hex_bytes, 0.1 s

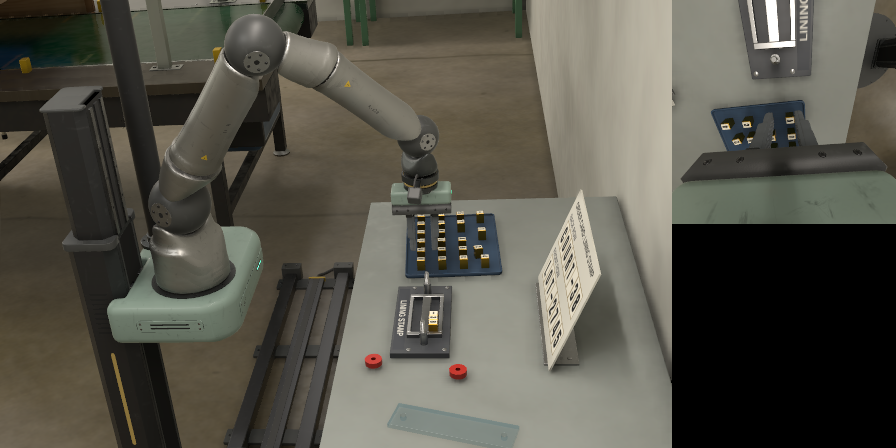R 88 897 1618, 0 100 0, -99 0 10, 30. Base. Camera 977, -4 46 89, 100 9 0

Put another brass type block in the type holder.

6D282182380880E7EBBA3800800800
